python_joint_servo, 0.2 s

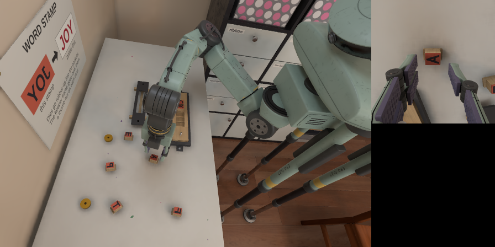R joints 46 111 -75 116 115 -93 -1, 613 119 54, 1 0 -100, 96 -27 1, 44. Torso joints 579. Base. Camera 634 431 658, -16 -57 -80, -98 3 18
arm.servo_j([0.805, 1.945, -1.315, 2.031, 2.011, -1.621, -0.017])
arm.gripper.move(0.044)
torso.move(0.579)
base.move(0.000, 0.000, 0.000)

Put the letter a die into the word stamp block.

arm.servo_j([0.798, 1.904, -1.326, 2.051, 1.972, -1.625, 0.002])
arm.gripper.move(0.040)
